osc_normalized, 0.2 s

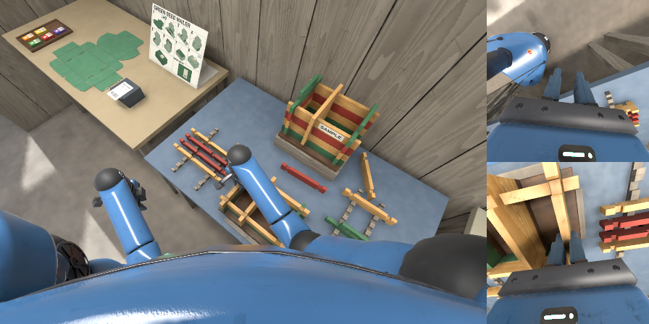R 423 14 120, 0 0 -100, 63 77 0, 14. L 346 384 117, 0 0 -100, 97 23 0, 28. Base. Head 0 62. Camera 95 0 927, 47 0 -88, 0 -100 0

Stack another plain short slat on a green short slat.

[-0.004, 0.000, -0.005, 0.000, 0.000, 0.000, 1.00, 0.000, 0.000, 0.000, 0.000, 0.000, 0.000, 0.41, 0.000, 0.000, 0.000, 0.000, 0.000]
